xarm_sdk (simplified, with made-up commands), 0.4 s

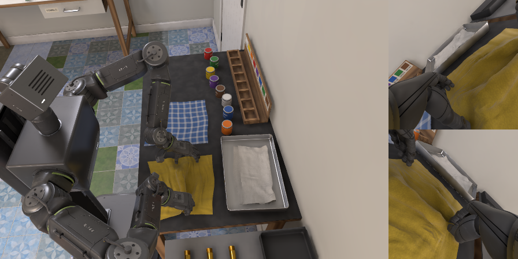R 428 -119 14, 1 0 -100, 100 4 1, 0, tips 17 42 100, 19 50 107, 4 47 104, -11 41 102, -23 42 92. L 439 71 20, 2 0 -100, -100 -5 -2, 72, tips 13 3 105, 18 -81 105, 4 -82 105, -11 -82 102, -23 -83 89. Base. Camera 501 -534 998, -2 62 -79, 100 -3 -5
right.set_servo_cartesian([427.5, -118.8, 14.0, 179.2, 0.0, 92.5])
right.set_gripper_position(0)
right.move_thumb(16.6, 42.4, 100.1)
right.move_index(18.7, 50.4, 107.1)
right.move_middle(4.5, 46.6, 104.3)
right.move_ring(-10.7, 40.6, 102.4)
right.move_little(-23.4, 42.4, 91.5)
left.set_servo_cartesian([438.8, 71.0, 19.9, -178.7, 0.1, -87.2])
left.set_gripper_position(764)
left.move_thumb(12.7, 3.4, 104.6)
left.move_index(17.8, -81.5, 105.5)
left.move_middle(3.5, -81.8, 105.2)
left.move_ring(-10.6, -82.0, 102.0)
left.move_little(-23.3, -82.6, 88.6)
base.move(0.0, 0.0, 0.0)

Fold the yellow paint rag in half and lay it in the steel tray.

right.set_servo_cartesian([427.7, -118.7, 13.3, 179.3, 0.0, 92.5])
right.move_thumb(19.2, 69.3, 80.9)
right.move_index(15.3, 20.2, 91.9)
right.move_middle(4.2, 38.2, 99.8)
right.move_ring(-10.7, 40.5, 102.4)
right.move_little(-23.3, 42.4, 91.5)
left.set_servo_cartesian([429.2, 68.1, 32.0, -178.7, 0.1, -87.2])
left.set_gripper_position(760)
left.move_thumb(12.7, 3.3, 104.6)
left.move_index(17.8, -81.6, 105.4)
left.move_middle(3.6, -81.5, 105.8)
left.move_ring(-10.5, -82.0, 101.8)
left.move_little(-23.2, -82.9, 89.0)
base.move(0.0, -0.1, 0.0)
